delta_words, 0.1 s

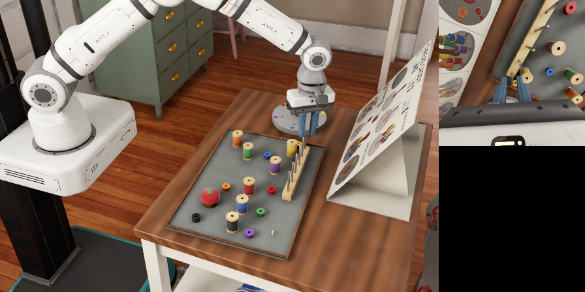R 208 731 1038, -1 100 0, -98 -1 -20, 19. Base. Camera 1595, -2 60 80, 100 3 0

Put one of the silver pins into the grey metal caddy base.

R down 4 tipaway 0 B500500500
